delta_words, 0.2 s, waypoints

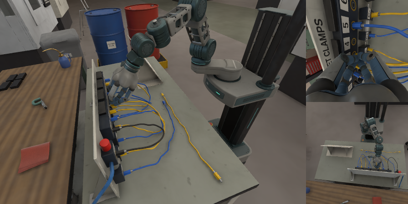R -194 407 504, -55 82 -18, 77 41 -48, 0, tips 0 -4 157, 14 0 160, 0 13 160, -11 0 158. Base. Camera 632, -4 65 76, 100 6 0

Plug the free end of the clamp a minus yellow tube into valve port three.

R left 2 near 2 tipaway 0t500525482i455500465m500456465r539500469 B500500501
